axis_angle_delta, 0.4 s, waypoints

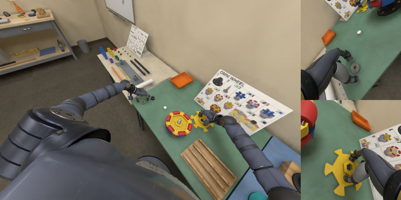R 579 -160 821, 0 0 -100, 84 54 0, 57, tips 15 11 124, 24 83 125, 6 83 125, -10 40 66, -21 39 60. L 516 322 835, 0 -1 -100, -68 73 -1, 61, tips 15 -9 125, 24 -85 126, 6 -85 126, -10 -40 66, -21 -39 59. Base. Camera 115 34 1520, 51 28 -81, 47 -88 0

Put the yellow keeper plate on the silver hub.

right position: 0.0 0.0 -0.2; rotation: -0.14 -0.99 -0.04 0.3; gripper: 2.9; thumb: 0.1 2.2 -0.3; index: -0.1 -1.2 -0.1; middle: -0.1 -1.1 -0.2; ring: 0.0 0.0 -0.3; little: 0.0 0.0 -0.3
left position: 0.0 0.0 0.0; rotation: -0.08 -1.00 -0.03 0.1; gripper: 6.1; thumb: 0.0 0.0 0.0; index: 0.0 0.0 0.0; middle: 0.0 0.0 0.0; ring: 0.0 0.0 0.0; little: 0.0 -0.1 -0.1
base: 0.0 0.0 0.0
